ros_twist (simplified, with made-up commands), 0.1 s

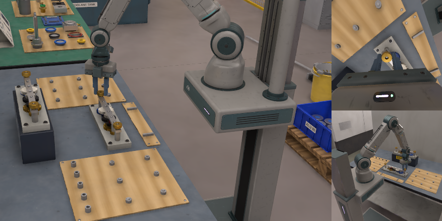R 489 -169 82, 0 0 -100, -88 48 0, 29. Base. Camera 768 1485 870, -28 -84 -46, -96 29 5

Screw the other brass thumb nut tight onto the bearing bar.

twist: {linear: {x: -0.003, y: -0.002, z: -0.002}, angular: {x: 0.01, y: 0.04, z: -2.09}}
gripper: {position: 0.000}
cmd_vel: {linear: {x: 0.000, y: 0.000}, angular: {z: 0.00}}
